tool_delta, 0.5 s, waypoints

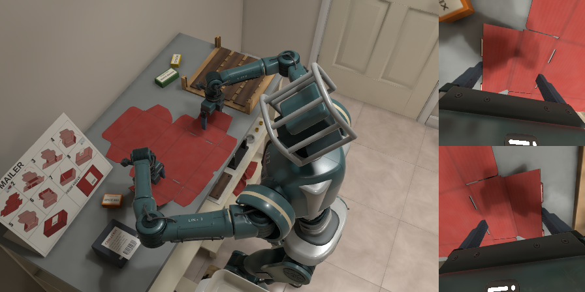R -36 1323 1175, -5 100 -7, 54 9 84, 110. L -258 1323 830, 4 100 5, 55 -7 83, 110. Base. Camera 1365, 0 79 61, 100 0 0

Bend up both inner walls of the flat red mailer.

R500486475525500500500 L499515476476499500500 B500500500
